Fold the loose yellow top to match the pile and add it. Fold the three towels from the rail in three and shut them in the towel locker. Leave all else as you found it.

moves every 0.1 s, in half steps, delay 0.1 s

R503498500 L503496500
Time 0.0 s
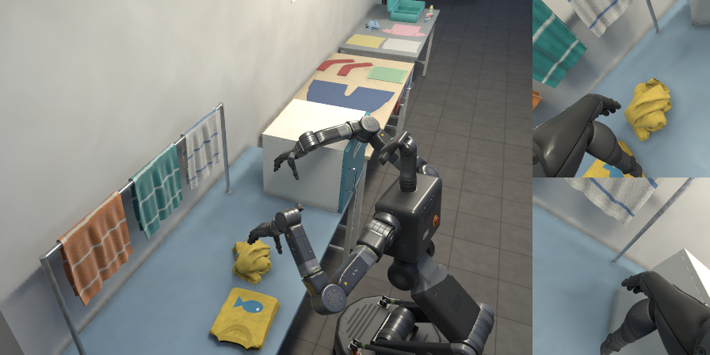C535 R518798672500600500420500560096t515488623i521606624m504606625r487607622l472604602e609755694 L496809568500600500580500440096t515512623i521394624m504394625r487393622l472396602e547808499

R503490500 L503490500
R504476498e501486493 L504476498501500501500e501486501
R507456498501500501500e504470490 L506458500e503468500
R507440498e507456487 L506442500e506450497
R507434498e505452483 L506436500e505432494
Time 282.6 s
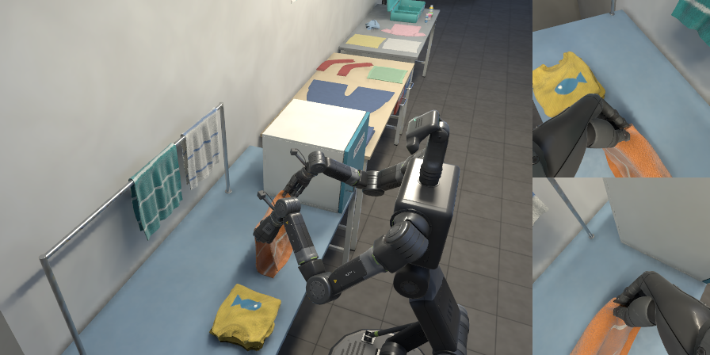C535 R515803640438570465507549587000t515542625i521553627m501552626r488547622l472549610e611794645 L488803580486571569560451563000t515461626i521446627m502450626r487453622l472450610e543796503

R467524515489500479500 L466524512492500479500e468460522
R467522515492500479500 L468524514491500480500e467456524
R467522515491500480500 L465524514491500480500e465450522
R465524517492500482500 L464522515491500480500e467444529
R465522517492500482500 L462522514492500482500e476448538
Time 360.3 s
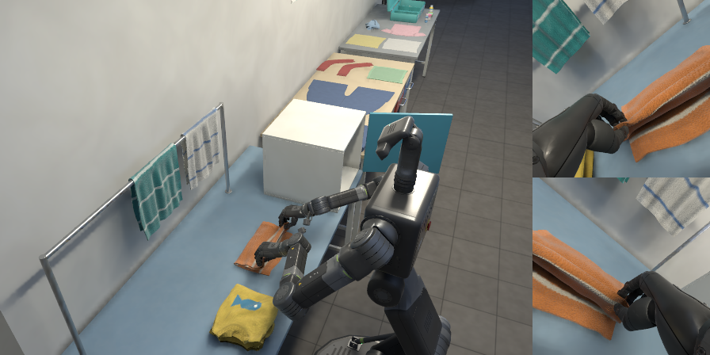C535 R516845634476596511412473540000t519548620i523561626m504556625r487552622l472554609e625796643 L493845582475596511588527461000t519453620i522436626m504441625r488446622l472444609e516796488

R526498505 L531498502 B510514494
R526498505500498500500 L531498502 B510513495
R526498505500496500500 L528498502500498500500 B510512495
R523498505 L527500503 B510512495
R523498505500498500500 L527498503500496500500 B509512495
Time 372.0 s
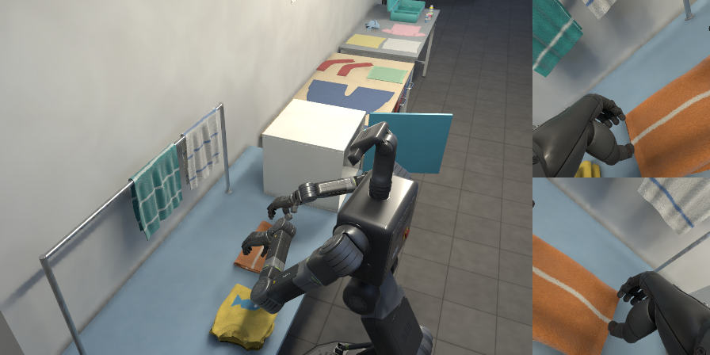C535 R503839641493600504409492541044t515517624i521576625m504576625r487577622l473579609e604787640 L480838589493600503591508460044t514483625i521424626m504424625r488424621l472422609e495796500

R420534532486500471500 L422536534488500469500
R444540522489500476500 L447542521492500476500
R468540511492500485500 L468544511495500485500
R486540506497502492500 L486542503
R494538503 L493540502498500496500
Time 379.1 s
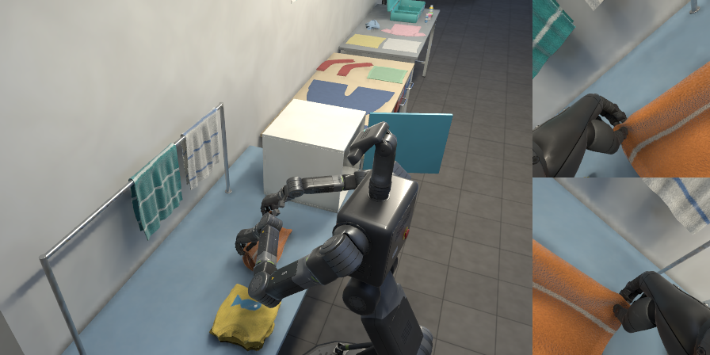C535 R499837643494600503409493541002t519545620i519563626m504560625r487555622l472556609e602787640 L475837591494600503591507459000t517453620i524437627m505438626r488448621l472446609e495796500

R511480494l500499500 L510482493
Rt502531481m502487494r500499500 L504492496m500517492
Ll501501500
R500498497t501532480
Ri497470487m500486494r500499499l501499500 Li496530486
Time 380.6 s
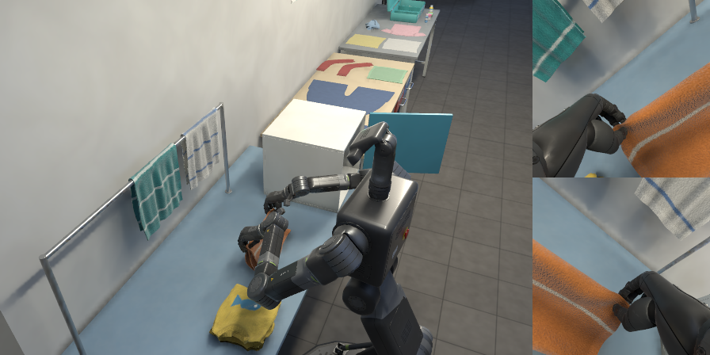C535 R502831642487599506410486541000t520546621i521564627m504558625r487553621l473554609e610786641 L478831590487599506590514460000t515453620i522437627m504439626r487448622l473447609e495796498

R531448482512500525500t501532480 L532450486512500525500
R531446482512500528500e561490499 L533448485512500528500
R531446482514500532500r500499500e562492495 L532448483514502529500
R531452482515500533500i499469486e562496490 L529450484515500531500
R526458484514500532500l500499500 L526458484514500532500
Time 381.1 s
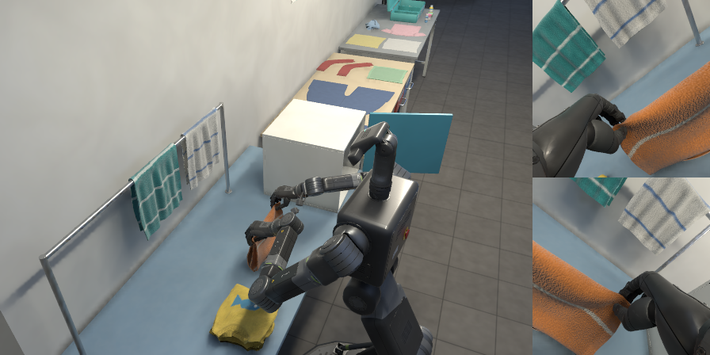C535 R508820639468594515415465538000t520546620i520564627m504558626r487552621l473554609e621784641 L484820587468594515585535461000t515453620i522437627m504439627r487448622l473447609e495797496

R522464485512500528500 L524464487514500529500
R517472488509500522500 L518474490511500524500e499498501
R512480493509500517500i498468486 L512482493509500517500
L506488497
R501496499
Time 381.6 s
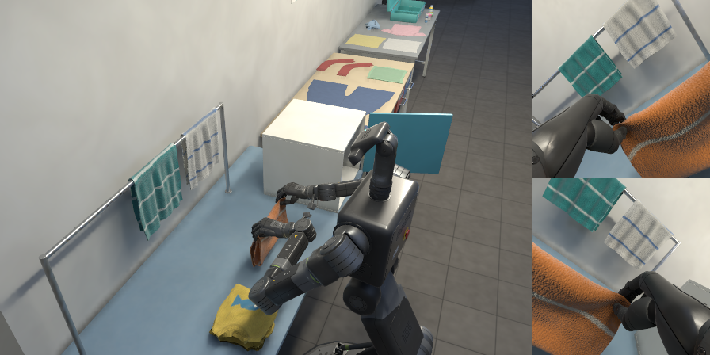C535 R512812636449583523424444534000t520547620i521565627m504559626r487552621l473553609e632785637 L489812585449583524576556466000t515452620i522437627m504438627r487448622l473447609e495797495

R500498497
hold
hold
hold
hold
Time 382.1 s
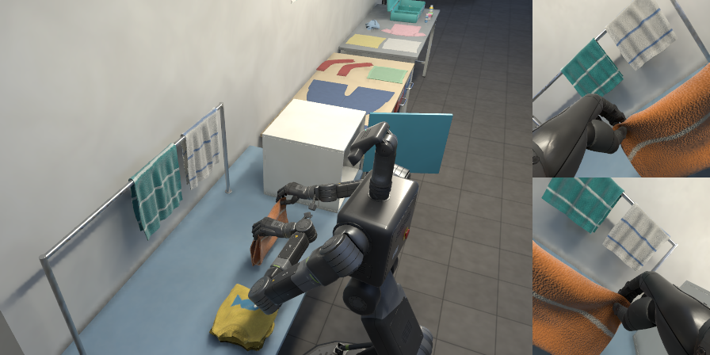C535 R512812636448582524425443534000t521547620i522565627m505559626r487552621l473553609e632786637 L489812585448582524575557466000t515452620i522437627m504438627r487448622l473447609e495797495

R499500499
hold
R499498499500500503500
hold
hold
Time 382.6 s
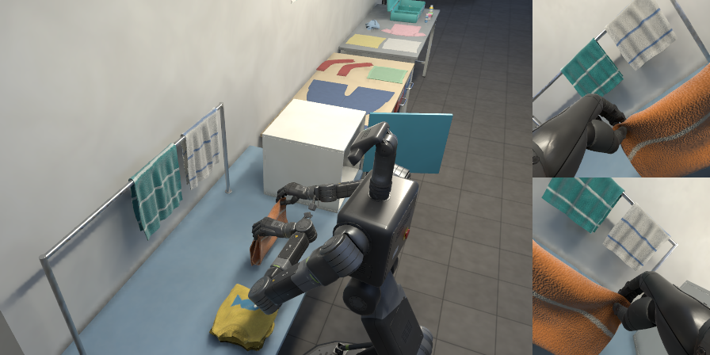C535 R512812637448582524425443534000t521547620i522565627m505559626r487552621l473553609e633786636 L489812585448582524575557466000t515452620i522437627m504438627r487448622l473447609e495797495

hold
hold
B497498500
B490493500
L503498497 B481486500
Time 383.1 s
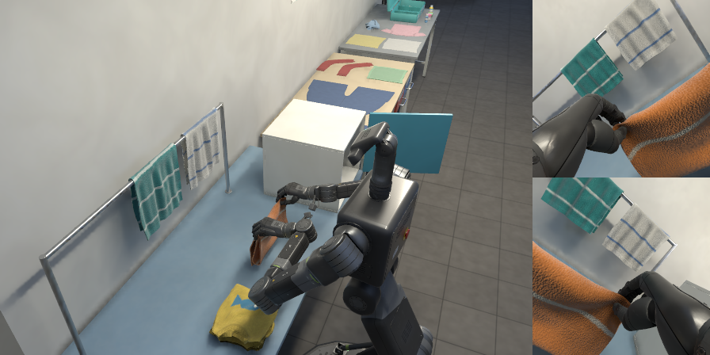C535 R513812637448582523425443534000t521547620i522565627m505559626r487552621l473553609e634786636 L489812585449582524575557466000t515452620i522437627m504438627r487448622l473447609e497797496

R507496498 L508496497500500503500 B471479499
B462473499
B456468499
R503496500500500500500 B450464499
R500498500 B447462499
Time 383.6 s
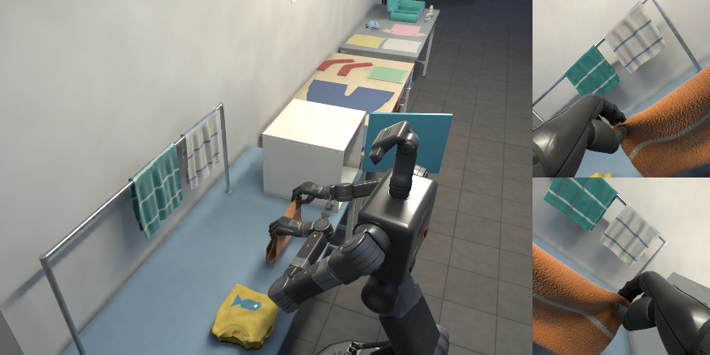C535 R532812638447582524426442534000t521547620i522565627m505559626r487552621l473553609e653786637 L509812586448582524575557466000t515452620i522437627m504438627r487448622l473447609e515798497

B445461499
B445460499
B446461499
B449463499
B453467499
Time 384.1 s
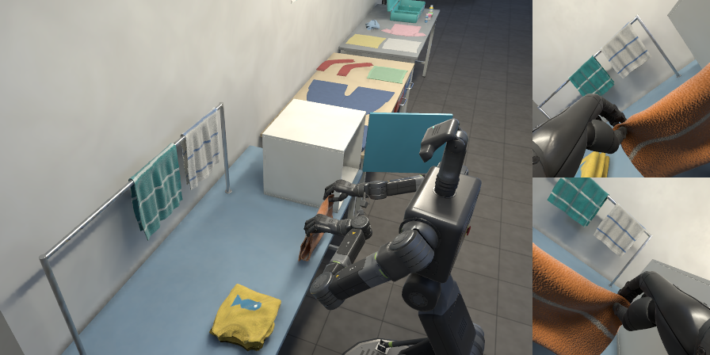C535 R568812641448582524426443534000t521547620i522565627m505559626r487552621l473553609e688786640 L544812589448582524574557466000t515452620i522437627m504438627r487448622l473447609e550797500

B459471499
B466476499
B475482499
B484489500
B494495500
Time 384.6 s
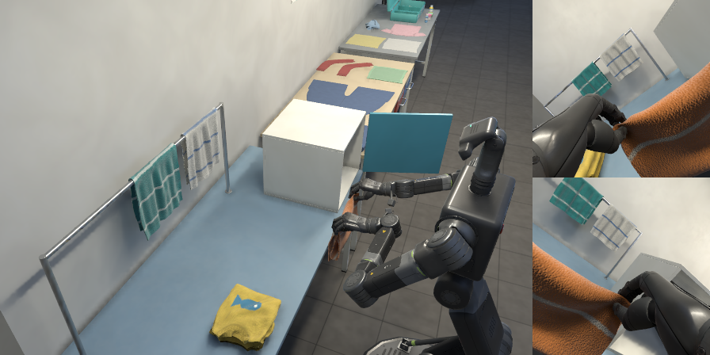C535 R595812642448582524426442534000t521547620i522565627m505559626r487552621l473553609e714786641 L571811591448582525574558465000t515452620i522437627m504438627r487448622l473447609e576797501

B500495500
B503489498
B505481498
B506472496
B508464496
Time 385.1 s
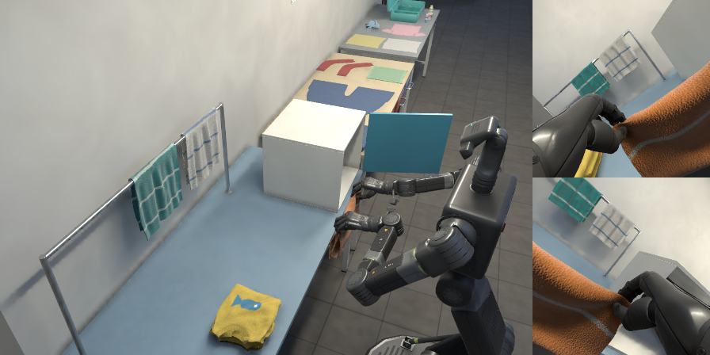C535 R595812645448582525426443534000t521547620i522565627m505559626r487552621l473553609e717786645 L572812594448582525574557465000t515452620i522437627m504438627r487448622l473447609e578797506

B509456495
Rm500485492 B510452494
B511448493
B513443493
B514440493
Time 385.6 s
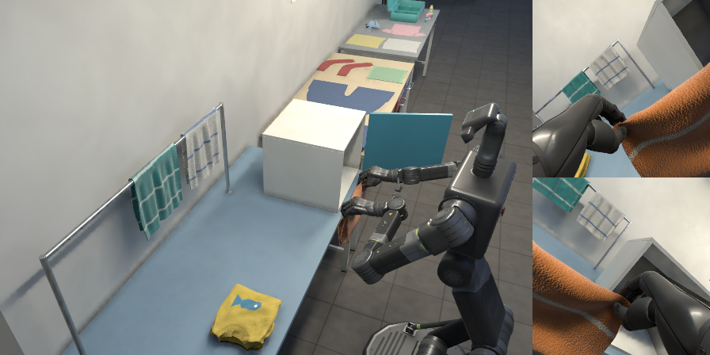C535 R607812669449582525426443536000t521547620i522565627m503559626r487552621l473553609e727786665 L582812619449582526573557464000t515452620i522437627m504438627r487448622l473447609e585797529

B513438493
B513437492
B513438492
B514440493
B513443494
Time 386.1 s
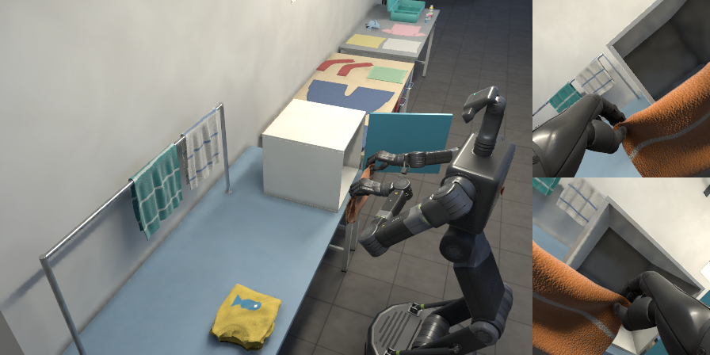C535 R622812702449582527427443538000t520547620i522565627m503559626r487552621l473553609e742786695 L596812652449582527572557462000t515452620i522437627m504438627r487448622l473447609e597797562

B512446494
B510451494
B509457494
B508464495
B507471496
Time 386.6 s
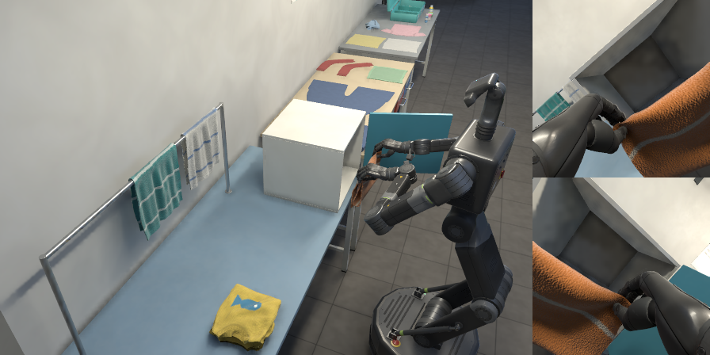C535 R637812731450582528428443540000t520547620i522565627m503559626r487552621l473553609e757786722 L610812682450582528571557460000t515452620i522437627m504438627r487448622l473447609e609797593

B505479498
B503487499
hold
hold
B500500500
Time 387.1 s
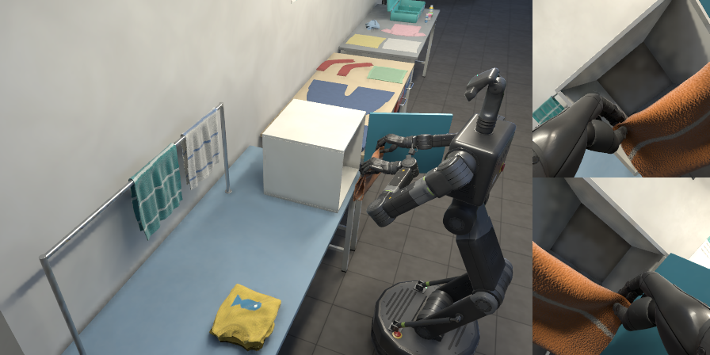C535 R641812739450582528429443540000t520547620i522565627m503559626r487552621l473553609e760786727 L613812690450582528571557460000t515452620i522437627m504438627r487448622l473447609e611797599

hold
hold
hold
hold
hold
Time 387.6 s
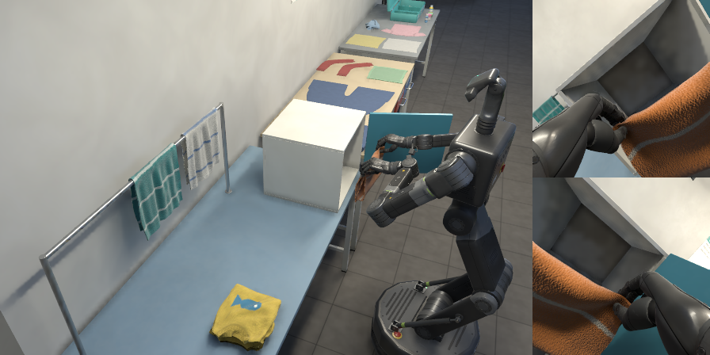C535 R641812739450582528429443540000t520547620i522565627m503559626r487552621l473553609e761786728 L613812690450582528571557460000t515452620i522437627m504438627r487448622l473447609e611797600

hold
hold
hold
hold
R490498499501498501500 L494498497501498501500
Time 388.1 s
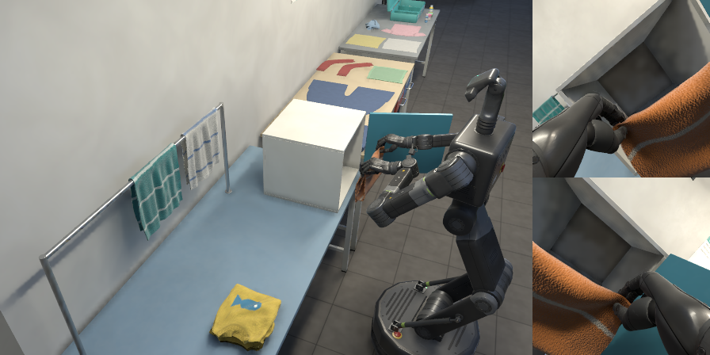C535 R641812739450582528429443540000t520547620i522565627m503559626r487552621l473553609e760786728 L613812689450582529571557460000t515452620i522437627m504438627r487448622l473447609e611797600

R480498501 L486500498
R465498503502496504500 L474500498502496504500
R453498503503494506500 L467502500502494504500
R444500507503492506500 L460500501503492506500
R441498510504492507500 L456502503503490506500
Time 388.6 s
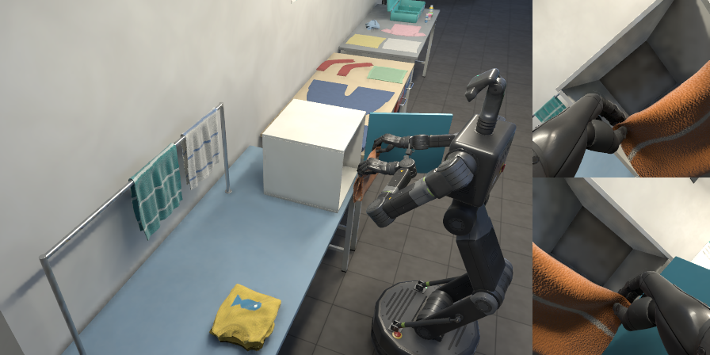C535 R635812739448581528429441538000t520547620i522565627m503559626r487552621l473553609e756789728 L609812689448581528571559462000t515452620i522437627m504438627r487448622l473447609e611797599

R440500515503492506500 L454502509504492507500
R441500519503492506500 L452502513504492507500e490490507
R443498523503496506500 L451500517e488486507
R443498523503498506500 L450500519502498504500e486484506
R443498523502500504500 L448500520502500504500
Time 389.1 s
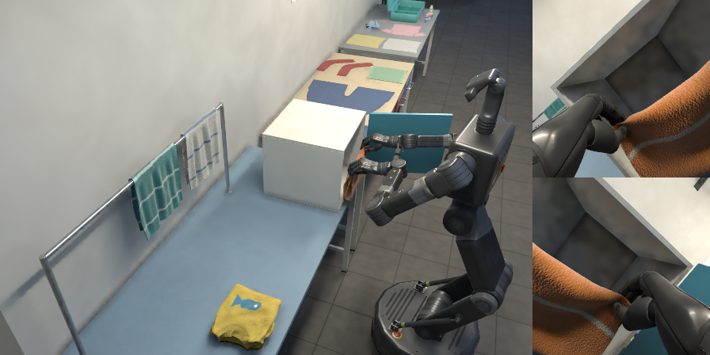C535 R621813744443578526429437532000t521547620i522565627m503559626r487552621l473553609e744792728 L598813692442577526571563468000t515452620i522437627m504438627r487448622l473447609e609795600

R444500522502500504500 L445500520
R444500522502500504500 L443500523503500503500
R444500522502500504500 L443500523503500503500
R447498521502500504500 L444498522e489484512
R452498518 L448498520502500504500e488482513
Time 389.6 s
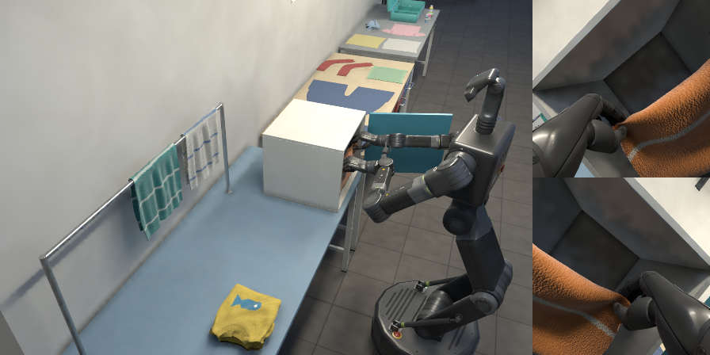C535 R607813750440576527431435531000t521547620i522565627m503559626r487552621l473553609e731794728 L584814698441576527569565469000t515452620i522437627m504438627r487448622l473447609e607792601

R464498515503500503500 L458498515
R473498511 L471500511
R487498505 L485496505
R496496499 L496498502501500501500
hold
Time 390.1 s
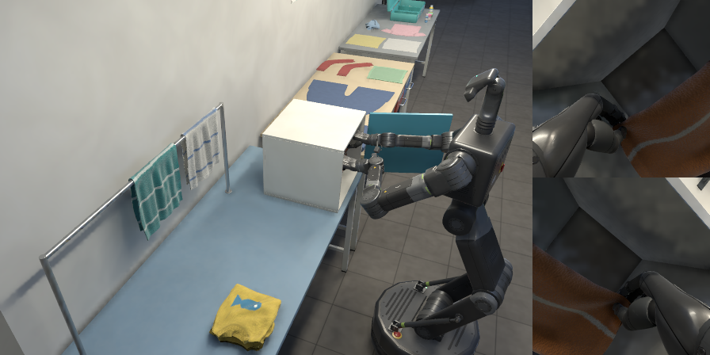C535 R598814754439574527432433530000t521548620i522565627m503559626r487552621l473553609e723794727 L575814702439575527568566469000t515452620i522437627m504438627r487448622l473447609e605789603

L501498499
hold
hold
hold
R501496499
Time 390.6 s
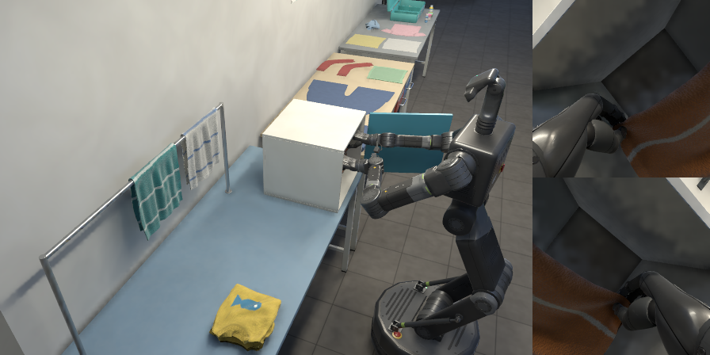C535 R598814754439574527432433530000t521548620i522565627m503559626r487552621l473553609e722794727 L575814703439574527568567470000t515452620i522437627m504438627r487448622l473447609e605789604

hold
hold
hold
hold
hold
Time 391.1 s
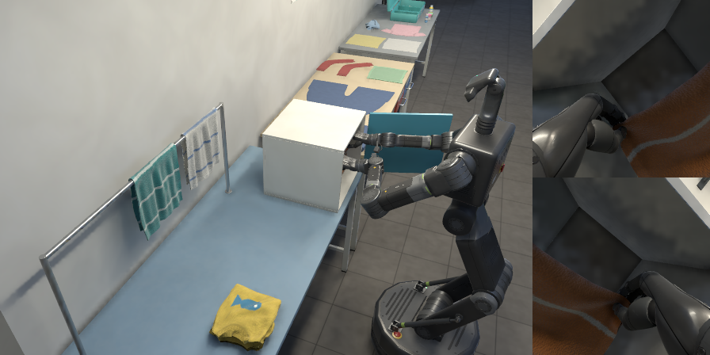C535 R598813754439574527432433530000t521548620i522565627m503559626r487552621l473553609e723794727 L575814703439574527568567470000t515452620i522437627m504438627r487448622l473447609e605789604

hold
hold
hold
hold
hold
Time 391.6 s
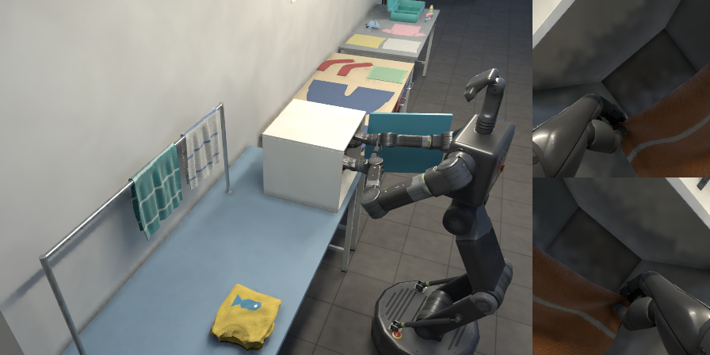C535 R598813754439574527432433530000t521548620i522565627m503559626r487552621l473553609e723794727 L575814703439574527568567470000t515452620i522437627m504438627r487448622l473447609e605789604

hold
hold
hold
hold
hold
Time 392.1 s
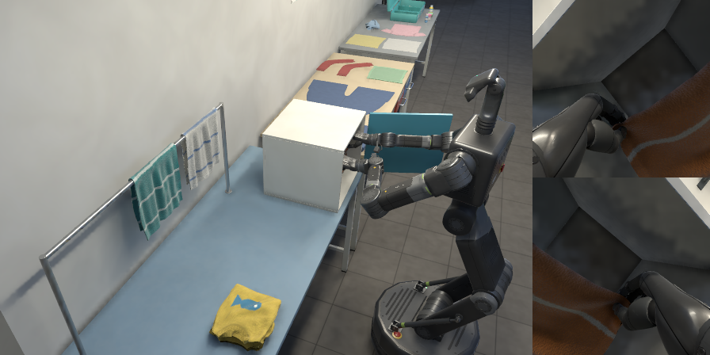C535 R598813754439574527432433530000t521548620i522565627m503559626r487552621l473553609e723794727 L575814703439574527568567470000t515452620i522437627m504438627r487448622l473447609e605789604

hold
R490496502 L490498502
R478496509 L476498508
R461496515 L461496515
R451498520e448488500 L451498520
R446498523500502503500e439484498 L446496523501500501500
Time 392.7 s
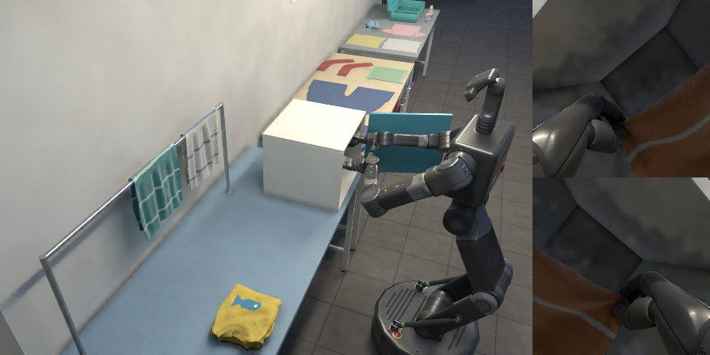C535 R592813757439574527432433530000t521548620i522565627m503559626r487552621l473553609e716793727 L568814706439574527568567470000t515452620i522437627m504438627r487448622l473447609e604788606

R444498524e438484493 L444498522
R448496523e439486489 L448498520
R454498520501500501500 L454500520501500501500
R461498515 L461500515
R468498514 L465498514
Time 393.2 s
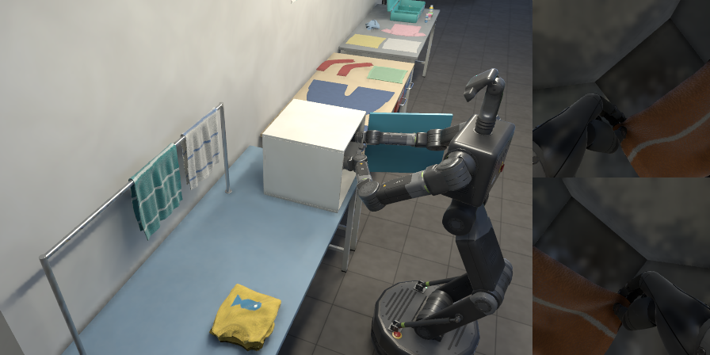C535 R580814762438574528433432531000t521548620i522565627m503559626r487552621l473553609e704790726 L557814711439574528567567470000t515452620i522437627m504438627r487448622l473447609e604785610

R475500509501500501500 L475498509
R482500508 L482500508501500501500
R489504503 L490504502
R496504502 L496506499
R501514499 L503514497e502498504
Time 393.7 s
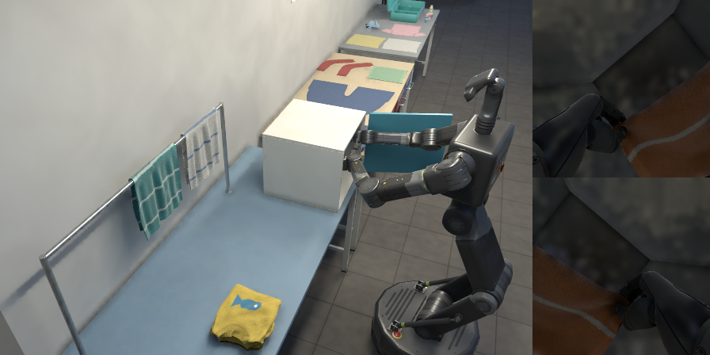C535 R575815765438573528433432530000t521548620i522565627m503559626r487552621l473553609e697788724 L552815713438573528567568470000t515452620i522437627m504438627r487448622l473447609e605783613

R506522497500502500500 L506522497499500499500
R508530494 L507530496
R510532493499500499500 L510534495
R515534492500500497500 L514536491499500499500
R518534490500500497500 L519534488500500497500
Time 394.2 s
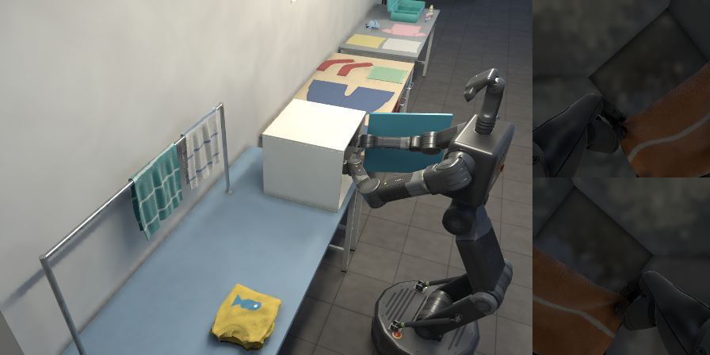C535 R576822764439574528433433531000t521548620i522565627m503559626r487552621l473553609e696791720 L553822713439574528568567470000t515452620i522437627m504438627r487448622l473447609e606785614

R526536486 L525534485500500497500
R532534483499500499500 L532536483500500497500
R536536482 L536538482
R539536482499500499500 L539536482499500499500
R539536482498500496500 L538536480497500497500
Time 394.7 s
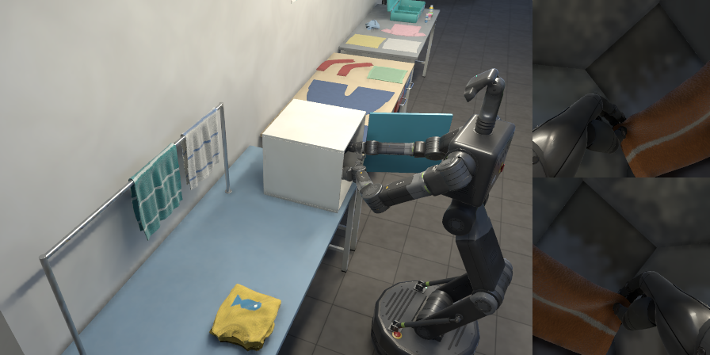C535 R583831761440575527432434531000t521548620i522565627m503559626r487552621l473553609e701797717 L560831710441576527569565469000t515452620i522437627m504438627r487448622l473447609e609789612

R538534483 L536534482498500496500
R535534483498500496500 L536536482498500496500e510514490
R533534482498500496500 L533536482498500496500
R533532482497500494500 L533532482498500496500
R535534483497500494500 L535532483497500494500
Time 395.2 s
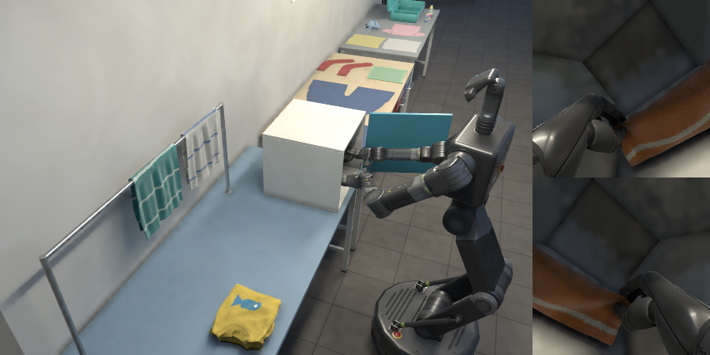C535 R591840757443578526429437532000t521547620i522565627m503559626r487552621l473553609e709802715 L568840706443578526571563468000t515452620i522437627m504438627r487448622l473447609e612794609

R535532483498500496500 L536532482497500494500
R536532482498500496500 L535532483497500494500
R533528482498500496500 L535530483498500496500
R531524485498500496500 L531524485498500496500
R525520488498500496500 L525518488
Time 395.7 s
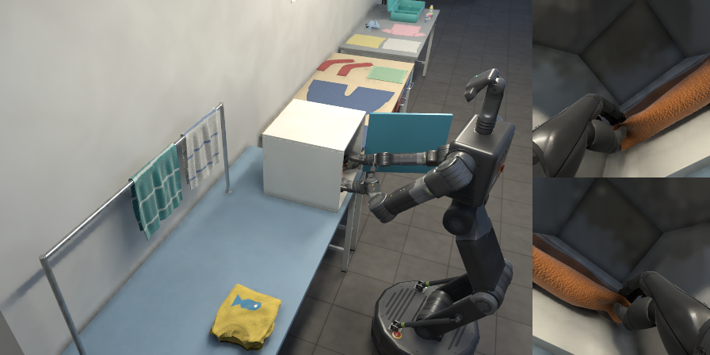C535 R600849753446581524426441533000t521547620i522565627m503559626r487552621l473553609e717806712 L578849702447581524574559467000t515452620i522437627m504438627r487448622l473447609e616799606

R520514491 L518514490500500497500
Rt501531480
hold
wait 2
R501498496t501531481m502486493 L501498496
R504496496499500499500t499522488i498474490m502489494r500502500l500502500 L504496496t504479489i498525490m501514494r500499500l499498500
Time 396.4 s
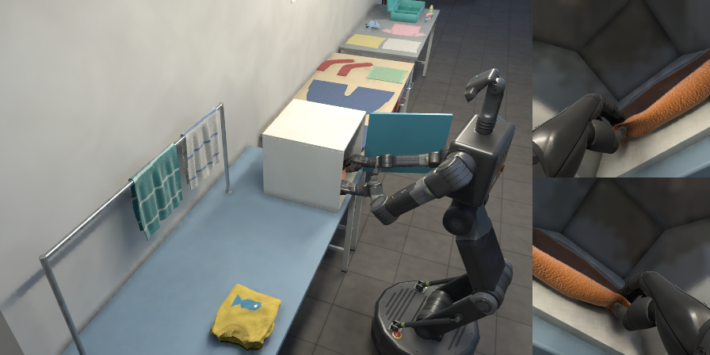C535 R603851752447581524426442534000t521547620i522565627m503559626r487552621l473553609e719807712 L580851701448582524575558466000t515452620i522437627m504438627r487448622l473447609e617800606

R505496494t496503499i498486495m501496497r500506501l499506500 L504496496t501498500i499513496m500507497r500494500l499494500
R506494497t494489504i498494498m500500499r500508500l500506500 L504494496t500512504i499505498m500503498r500492500l499492500
R504496496t493483504i498498498m500503499r501509500l500508500 L504494496499500499500t500518504i499501498m500499498r500490500l500491500
R506496497501500499500t493486503i499495498m500501499r500504500l500505500 L507494496t500513504i499504498m501502498r500497500l501496500
R505496494t495486501i500502499m500506499r500506500l500507500 Lt500514501i500497498m501496499r500494500l501494500
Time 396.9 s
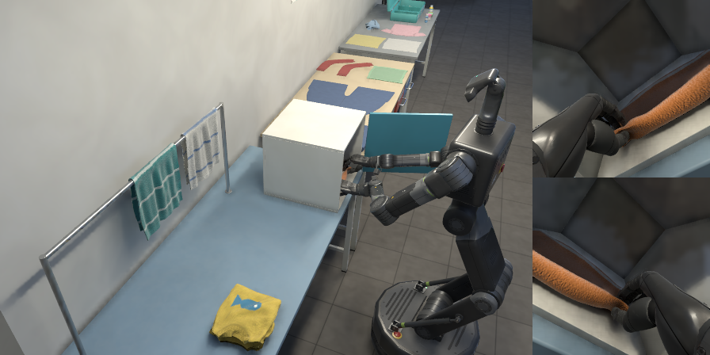C535 R604850751448582523425443534010t517536624i521562626m504561626r487560621l472560609e720806712 L581851700448582524575557466010t515464624i521439626m504439626r487440622l472439609e617800605

R505494494t498495500i500501500m500502500r500502500l500503500 L506496497t500504500i500498500m500498500r500498500l500497500
R505494494t501496499i500506500m500505500r500506500l500506500 L506494497t500504499i500493500m500494500r500494500l500493500
R506494497t502501499i500504500m500502500r500503500l500503500 L507494496t500499500i500496501m500497501r500497500l500497500e496496499
R506494497t501497500i500507500m500505500r500506500l500506500 L504494496t500503500i500494500m500494500r500494500l500494500
R504494496m500504500 L504494496t500503500
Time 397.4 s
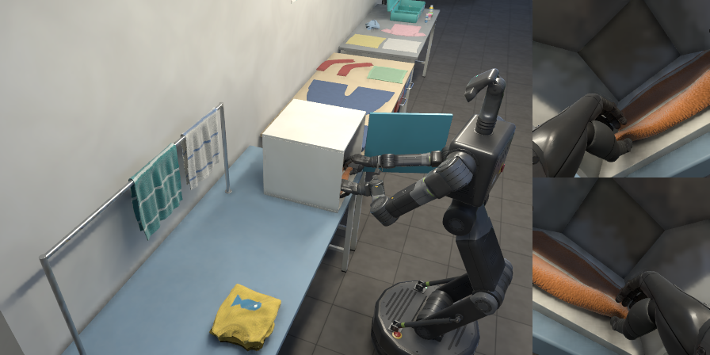C535 R605850751448582524425443534025t514526624i521566625m504566625r487567622l472569609e722806713 L582850700448582523575557466025t515474624i521434625m504434625r487433622l473431609e616800605

Rt500498500 Li500497500
hold
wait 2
R504496498 L504498496
R510496495499500499500 L508496494
R515492492 L515494492500500497500
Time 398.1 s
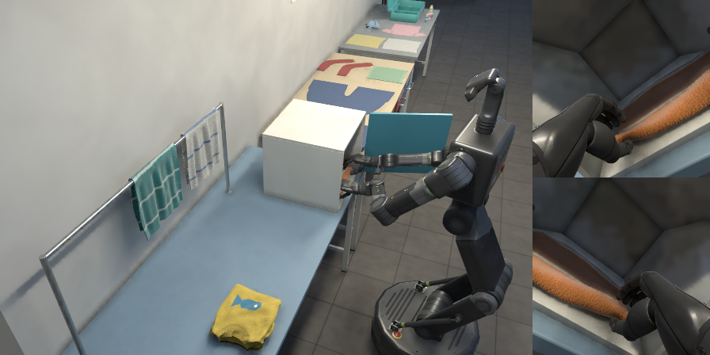C535 R605849751448582524425443534032t515524624i521571625m504570625r487571622l472572609e723806713 L582849699448582523575557466032t515477624i521430625m504430625r487429622l472427609e616800604

R521488489498500496500 L520488491
R526482486e532486522 L525482488498500496500
R531474485 L529474484
R533458482499500499500 L533458482
R538442480 L538444480
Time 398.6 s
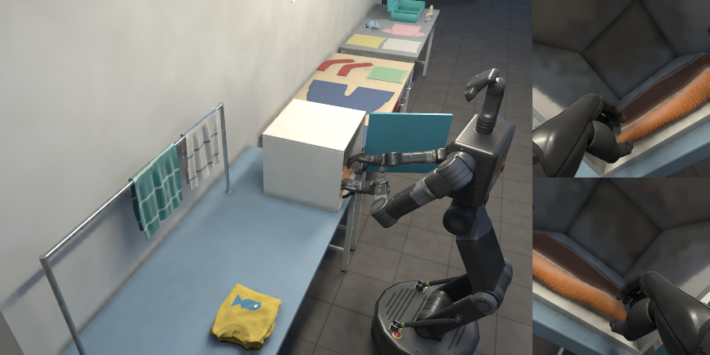C535 R611847749450584523424445534032t515524624i521571625m504570625r487571622l472572609e729804717 L588847697450584523576555465032t515477624i521430625m504430625r487429622l472427609e616800602

R542430479 L540432480e485494486
R543430477 L545430479
R547428476 L549426477
R550426476 L552426474
R552424474 L552426474e496496499
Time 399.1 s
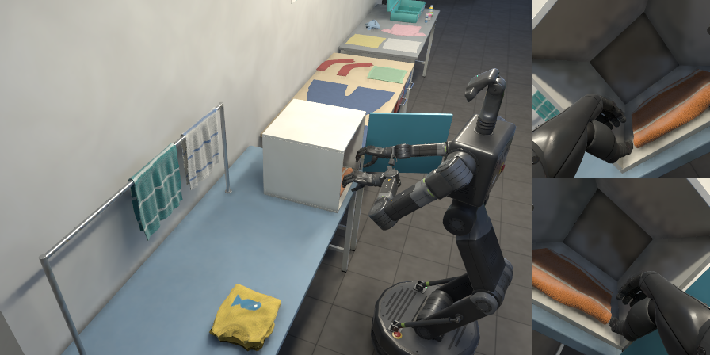C535 R622830743450584522424446535032t515524624i521571625m504570625r487571622l472572609e745796725 L599830692450584523576555465032t515477624i521430625m504430625r487429622l472427609e614800598

R549430474 L549432474e496496504
R540442480 L539442479e497496509
R531456485 L529456484
R517474491 L517474491
hold
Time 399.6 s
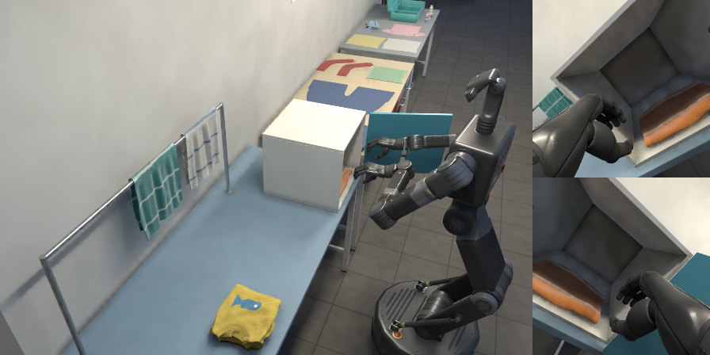C535 R632817739450584522424446535032t515524624i521571625m504570625r487571622l472572609e753790728 L608817688450584523576555465032t515477624i521430625m504430625r487429622l472427609e613799599

hold
hold
hold
hold
B499505501
B497513502
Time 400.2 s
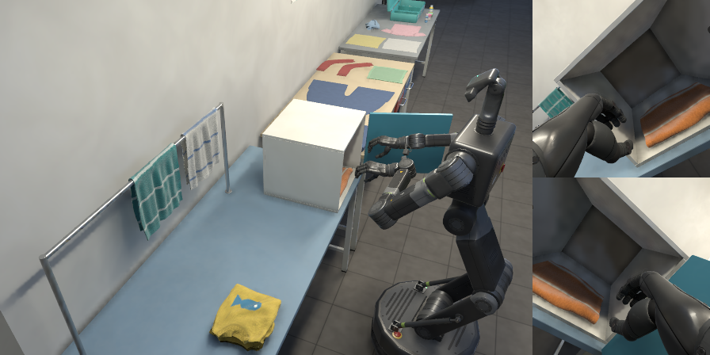C535 R632816739450584522424446535032t515524624i521571625m504570625r487571622l472572609e753789728 L609816687450584523576555465032t515477624i521430625m504430625r487429622l472427609e613799599

B495523504
B493532505
B491541507
B490549508
B488555510
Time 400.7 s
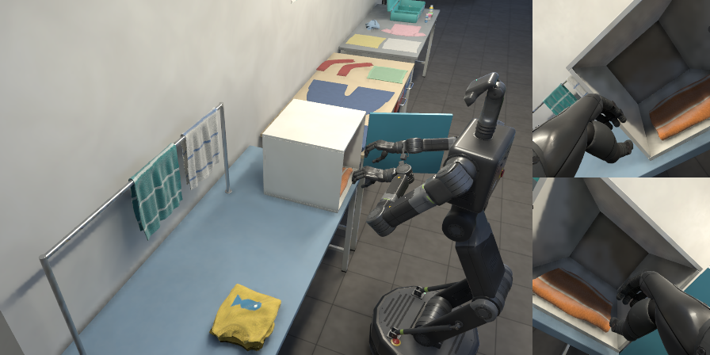C535 R623816723450584521423446533032t515524624i521571625m504570625r487571622l472572609e743789712 L601816671450584522577555467032t515477624i521430625m504430625r487429622l472427609e606799579

B487560510
B486564511
B485569512
B484570512
B484570512
